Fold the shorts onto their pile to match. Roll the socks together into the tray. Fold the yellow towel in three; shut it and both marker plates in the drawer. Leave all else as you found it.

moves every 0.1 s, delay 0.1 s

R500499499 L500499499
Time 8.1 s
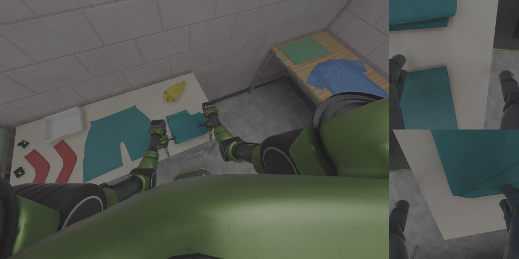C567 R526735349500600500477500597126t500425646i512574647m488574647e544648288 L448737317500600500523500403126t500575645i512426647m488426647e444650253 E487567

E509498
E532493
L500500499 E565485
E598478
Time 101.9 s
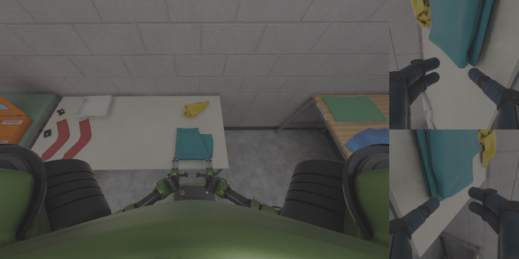C561 R523728308498550586499414550040t500471646i512528647m488528646e587645226 L468728307498550587501587450040t500529645i512472646m488472646e411643218 E500562

B498515498
L498500499 B498519498
B497523497
B496527496
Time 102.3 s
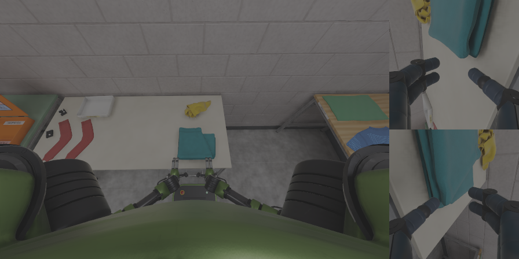C561 R523728308498550586499414550040t500471646i512528647m488528646e588645226 L468728307498550587501587450040t500529645i512472646m488472646e412643218 E500562

B496530496
B496533496
B496537495
B495541494
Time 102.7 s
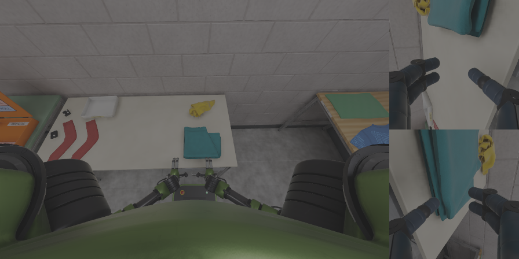C561 R523728308498550586499414550040t500471646i512528647m488528646e587645226 L468728307498550587501587450040t500529645i512472646m488472646e411643218 E500562

B495544494
B494546494
B494549494
B493552493
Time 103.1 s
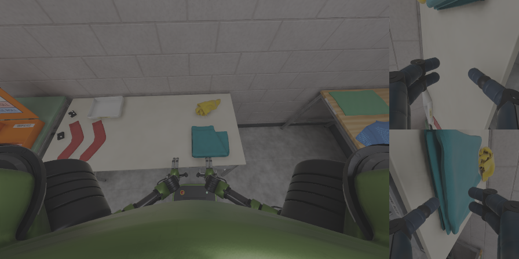C561 R523728308498550586499414550040t500471646i512528647m488528646e588645226 L468728307498550587501587450040t500529645i512472646m488472646e412643218 E500562

B493555493
B493558492
B493560492
B493562492
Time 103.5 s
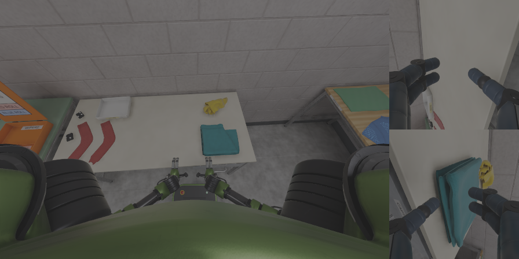C561 R523728308498550586499414550040t500471646i512528647m488528646e588645226 L468728307498550587501587450040t500529645i512472646m488472646e412643218 E500562

B492564492
B492566491
B492567491
B492568491
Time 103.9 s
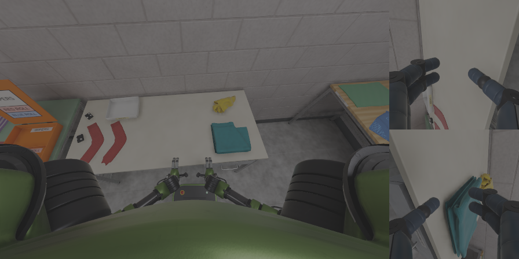C561 R523728308498550586499414550040t500471646i512528647m488528646e588645226 L468728307498550587501587450040t500529645i512472646m488472646e412643218 E500562

B491569491
B491571491
B491572490
B492572490
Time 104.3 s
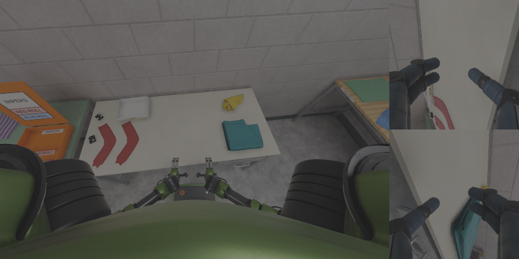C561 R523728308498550586499414550040t500471646i512528647m488528646e588645226 L468728307498550587501587450040t500529645i512472646m488472646e412643218 E500562

B491572491
B491572491
B491572490
B492572490
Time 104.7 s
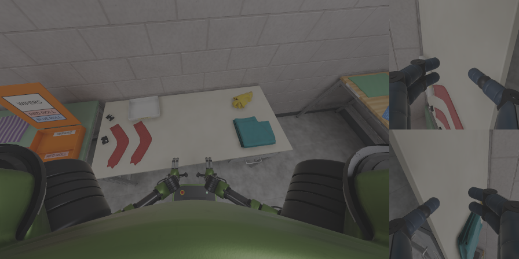C561 R523728308498550586499414550040t500471646i512528647m488528646e588645226 L468728307498550587501587450040t500529645i512472646m488472646e412643218 E500562

B492572491
B492571491
B491570491
B491569491
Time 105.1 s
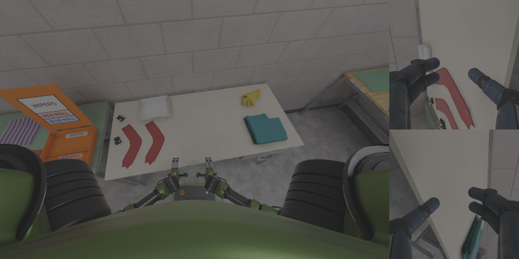C561 R523728308498550586499414550040t500471646i512528647m488528646e588645226 L468728307498550587501587450040t500529645i512472646m488472646e412643218 E500562

B492567491
B492566491
B492564491
B492562492
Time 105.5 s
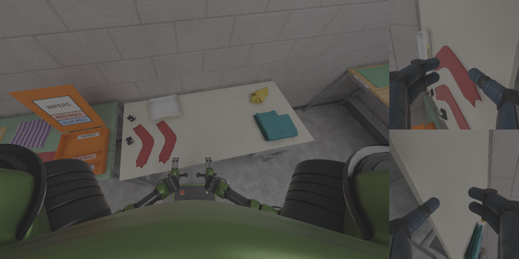C561 R523728308498550586499414550040t500471646i512528647m488528646e588645226 L468728307498550587501587450040t500529645i512472646m488472646e412643218 E500562

B493560492
B493558492
B493555493
B494552493
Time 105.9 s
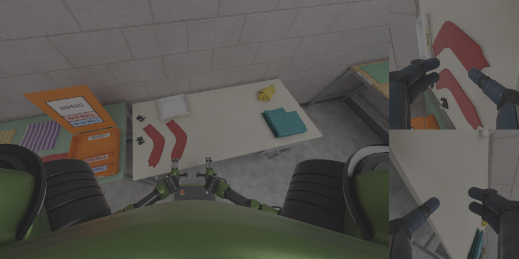C561 R524728308498550586499414550040t500471646i512528647m488528646e589645226 L468728307498550587501587450040t500529645i512472646m488472646e413643218 E500562

B494550493
B494547494
B494544495
B495541495
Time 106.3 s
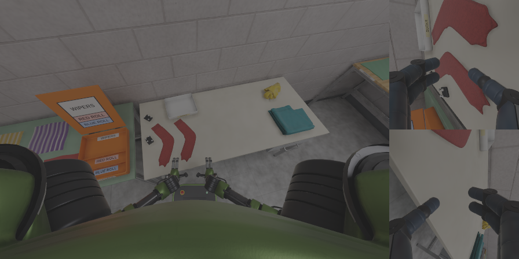C561 R524728308498550586499414550040t500471646i512528647m488528646e589645226 L468728307498550587501587450040t500529645i512472646m488472646e413643218 E500562

B496538495
B496534495
B496530496
B496526496
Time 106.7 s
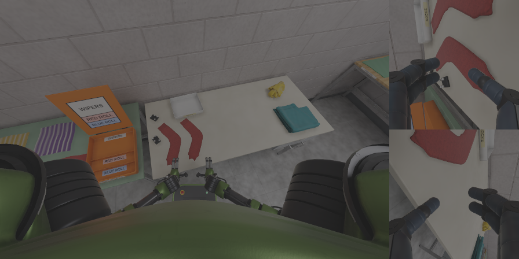C561 R524728308498550586499414550040t500471646i512528647m488528646e589645226 L468728307498550587501587450040t500529645i512472646m488472646e413643218 E500562

B497523497
B498520497
B498516498
B498512499
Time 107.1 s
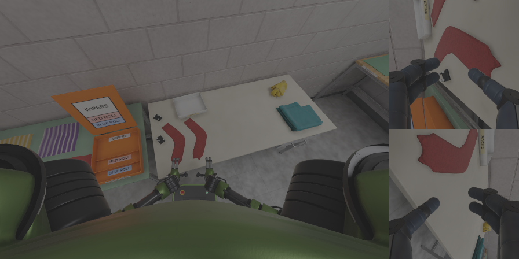C561 R524728308498550586499414550040t500471646i512528647m488528646e589645226 L468728307498550587501587450040t500529645i512472646m488472646e413643219 E500562

B499508499
hold
hold
hold
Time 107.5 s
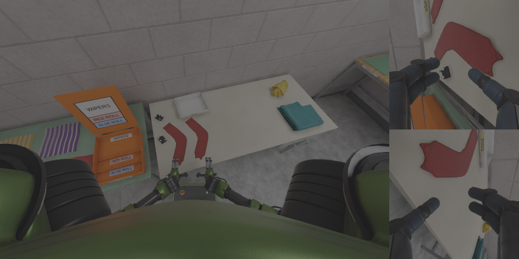C561 R523728308498550586499414550040t500471646i512528647m488528646e588645226 L468728307498550587501587450040t500529645i512472646m488472646e412643218 E500562

hold
hold
hold
R499499500 L498499501
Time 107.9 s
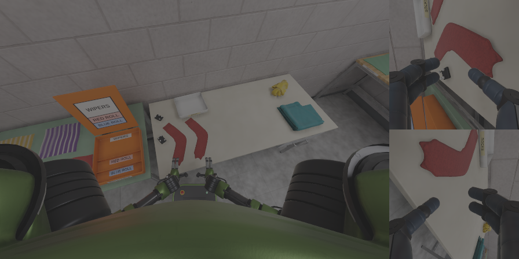C561 R523728308498550586499414550040t500471646i512528647m488528646e588645226 L468728307498550587501587450040t500529645i512472646m488472646e412643218 E500562

R497497501497502503500 L495496507498496497500
R496495502495505506500 L491493514497492494500
R494493503493507509500 L488490519496490491500
R494492503492508510500 L486489521495489491500
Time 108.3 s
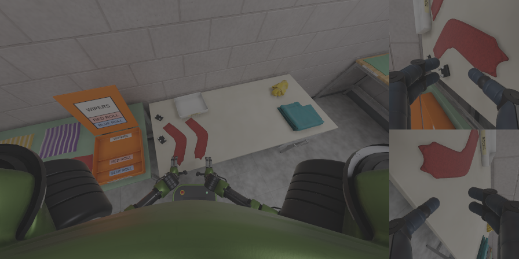C561 R522727308499554584507416554040t500471646i512528647m488528646e587645224 L465726311495553585510585448040t500529645i512472646m488472646e418643213 E500562

R492491504492508510500 L485488521495489491500
R492492504492508510500 L485488522495489490500
R491492505491507510500 L485488522496489490500
R492492505491508510500 L485488523495488490500
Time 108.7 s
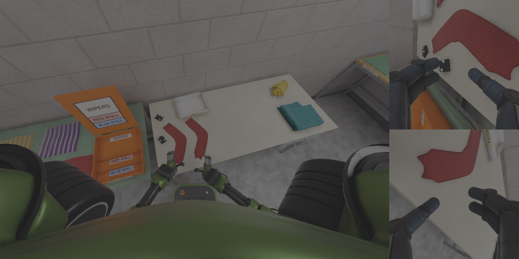C561 R519724309499563578522424561040t500471646i512528647m488528646e583646222 L460722319490559580528579445040t500529645i512472646m488472646e430644209 E500562

R491492504491508511500 L486488523495488490500
R491492504491509511500 L486489524494487490500
R490492504490509511500 L486489524494487489500
R489492505490509511500 L486489525494486489500
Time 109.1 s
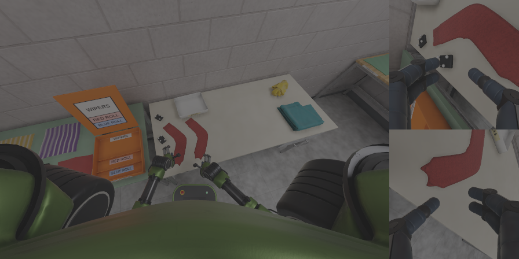C561 R516721311498571570539436566040t500471646i512528647m488528646e579647221 L454718327486566574546570446040t500529645i512472646m488472646e439647213 E500562

R488492505490509512500 L486489526494486488500
R488492505490509512500 L486490527494486488500
R488492505489510513500 L487490527494485488500
R487492505489510513500 L488491527494485488500
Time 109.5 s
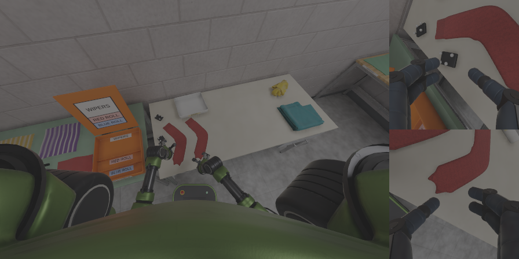C561 R512719312495579561555452568040t500471646i512528647m488528646e574648222 L449715336484573566565558451040t500529645i512472646m488472646e445650223 E500562

R487493505489510513500 L489492527493485488500
R486493505489511513500 L489494527493484487500
R485494505489512511500 L491495527493483488500
R484495505490512508500 L492497527494482489500
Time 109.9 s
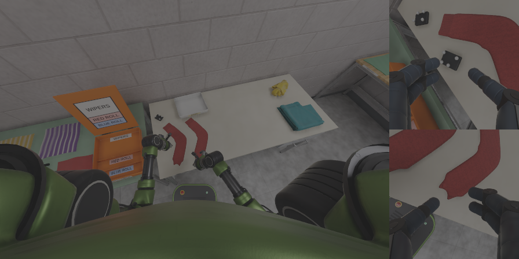C561 R507716314489586550571471565040t500471646i512528647m488528646e569650225 L446713346484581557582543461040t500529645i512472646m488472646e446653235 E500562

R484495505491513505500 L493497527494481490500
R483495505491513503500 L493497528494481491500
R482494505491514502500 L494497527494481491500
R481494505492514502500 L494497527494481492500
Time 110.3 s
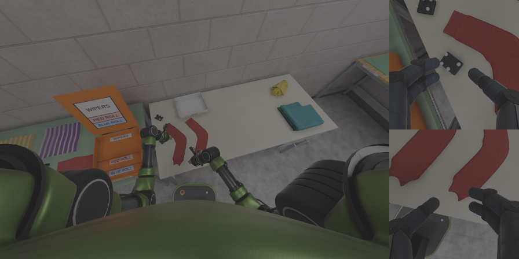C561 R500715316493591541582482555040t500471646i512528647m488528646e566651231 L443712355482587546593530479040t500529645i512472646m488472646e445653248 E500562

R481495504492513502500 L495497526494480492500
R481495504492513502500 L495497525494480492500
R481495504492513502500 L496497524495481492500
R481495504492513502500 L496497524495482492500
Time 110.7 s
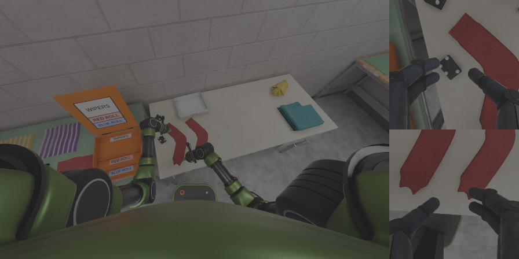C561 R494713317497595533590488542040t500471646i512528647m488528646e563653237 L441712365481592535598519501040t500529645i512472646m488472646e444653259 E500562

R481496504492513502500 L497497523495482492500
R481496504492512501500 L497497523495482493500
R481496504493512501500 L498498522495483493500
R481497504493512502500 L498498521495483493500
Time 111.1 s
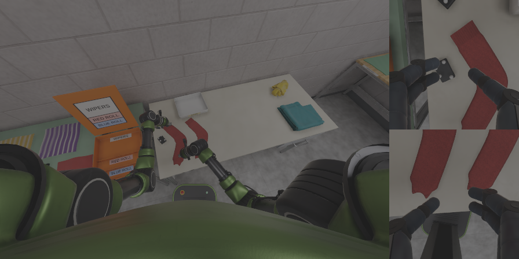C561 R487712319500597523596493528040t500471646i512528647m488528646e558653244 L440711373484596524597511522040t500529645i512472646m488472646e442650270 E500562

R482497504493511502500 L499498520495484493500
R482497504493511502500 L499498519496484493500
R482497504494511501500 L500498518496485494500
R483498503494510501500 L500498517496485494500
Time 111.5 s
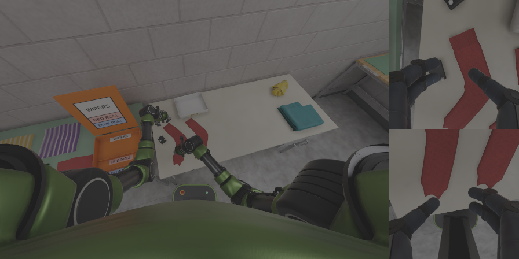C561 R480712320501599515599497515040t500471646i512528647m488528646e554653249 L440711380488598516591505541040t500529645i512472646m488472646e441648278 E500562

R483498503494510501500 L501498517496486494500
R483498503494510502500 L502499516496486494500
R484498503494510502500 L502499516496486494500
R484498503494509501500 L503499515496486494500
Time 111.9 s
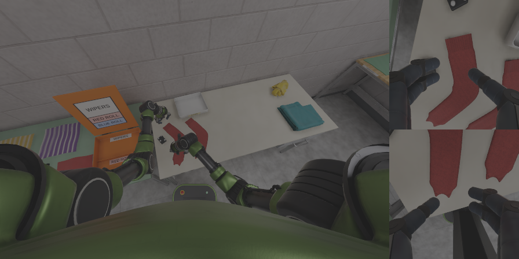C561 R474711321501600507600499502040t500471646i512528647m488528646e549653254 L440711386493599508583501556040t500529645i512472646m488472646e440644286 E500562

R484499502494509501500 L503498515497487495500
R484498502495508501500 L503498513497488495500
R490499501497506501500 L502499508498492497500
L502498504499496498500
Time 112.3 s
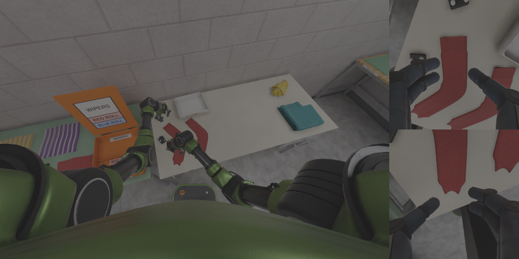C561 R468711322500600500600500492040t500471646i512528647m488528646e545652258 L441711391499600504574498568040t500529645i512472646m488472646e440641292 E500562

hold
hold
hold
hold
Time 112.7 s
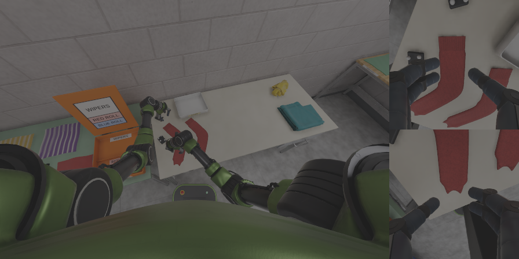C561 R468711322500600500600500491040t500471646i512528647m488528646e545652258 L441711391499600503573498568040t500529645i512472646m488472646e439641293 E500562

hold
R501500499
R502500499 L501499498
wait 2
L501499499
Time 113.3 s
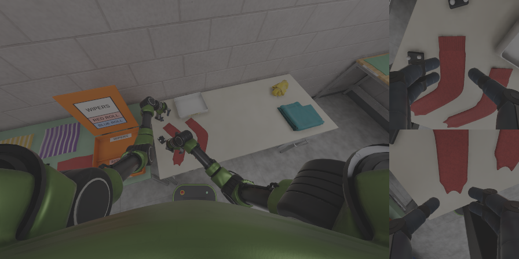C561 R469711322500600500600500491040t500471646i512528647m488528646e545652258 L441711391499600503573498568040t500529645i512472646m488472646e440641292 E500562

hold
hold
R501501499 L501501499
R501506499e499506501 L501506499e500506501
R501513499e499514501 L501513499e500514501
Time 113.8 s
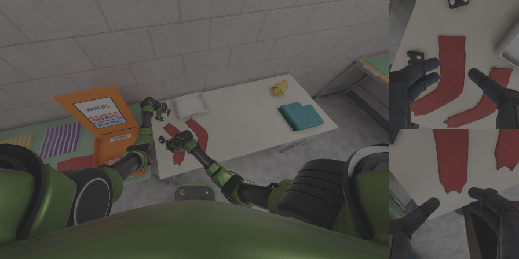C561 R469711322500600500600500492040t500471646i512528647m488528646e546652258 L441711391499600503573498568040t500529645i512472646m488472646e440641292 E500562

R501521499e499522501 L501521499e500521501
R500528499e499525501 L500527499e500523502
R500531499e499525501 L500530499e500524503
R500528499e499525501 L500527499e500524502
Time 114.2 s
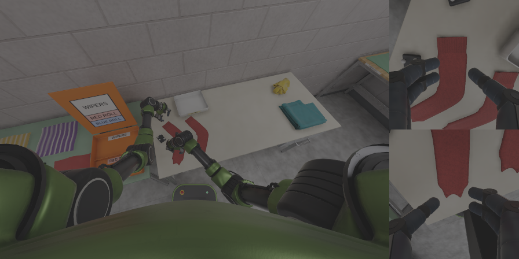C561 R468712322500600500600500491040t500471646i512528647m488528646e545652258 L441712391499600503573498568040t500529645i512472646m488472646e439641293 E500562

R501524499e499525501 L501524499e500524501
R501523499e500525501 L501523499e500524501
R501525498e499525501 L501524499e500524502
R501524499e499525501 L501523499e500524502
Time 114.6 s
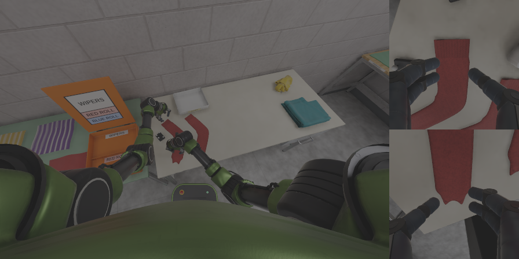C561 R469713322500600500600500491040t500471646i512528647m488528646e545652258 L441713391499600503573498568040t500529645i512472646m488472646e439641293 E500562

R501525499e499525501 L501524499e500524502
R501524499e499525501 L501524499e500524501
R501524499e499525501 L500524499e500524501
R500520499e499525501 L500519499e500525501
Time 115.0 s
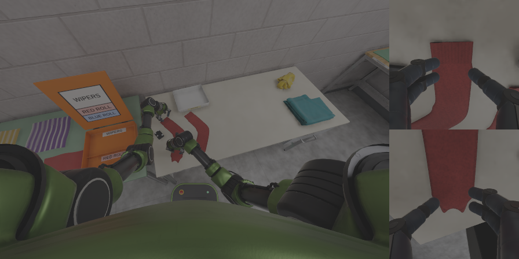C561 R469713322500600500600500491040t500471646i512528647m488528646e545652258 L441713391499600503573498568040t500529645i512472646m488472646e440641293 E500562

R500513499e499521501 L500513499e500521500
hold
R501501499 L501501499
hold
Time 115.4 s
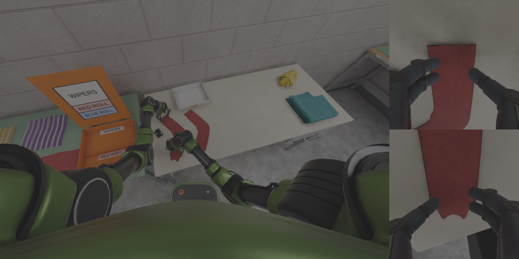C561 R468710322500600500600500491040t500471646i512528647m488528646e545652258 L441711391500600503573498568040t500529645i512472646m488472646e440641292 E500562

hold
hold
R501506499 L501506499
R501512499 L501512499
R500516499 L501516499
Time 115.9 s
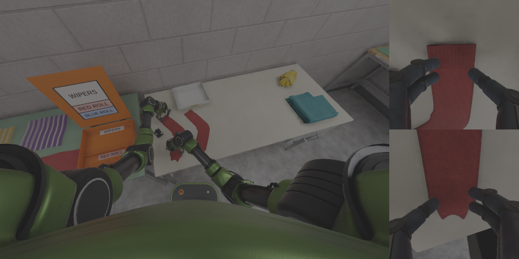C561 R469712322500600500600500492040t500471646i512528647m488528646e545652258 L441712391499600503573498568040t500529645i512472646m488472646e439641293 E500562

R500515499 L501515499
R500511499 L501510499
R501505499
hold
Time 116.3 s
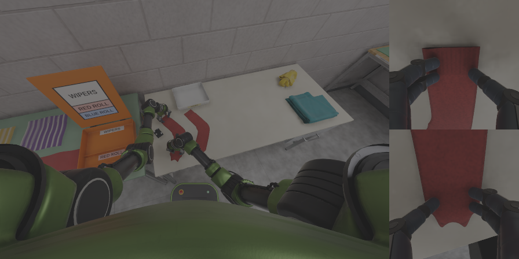C561 R469717322500600500600500492040t500471646i512528647m488528646e545652258 L441717391499600503573498568040t500529645i512472646m488472646e439640294 E500562

hold
L500499498500500501500
hold
R500499499
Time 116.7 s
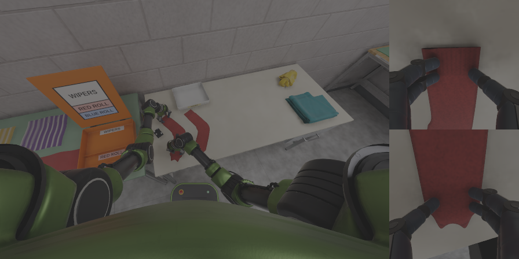C561 R469717322500600500600500492040t500471646i512528647m488528646e545652258 L441717391499600503573499568040t500529645i512472646m488472646e439640294 E500562

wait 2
R500500499 L501500499
R500501499 L501501499
R500502499 L501501500
R501503499 L501502500
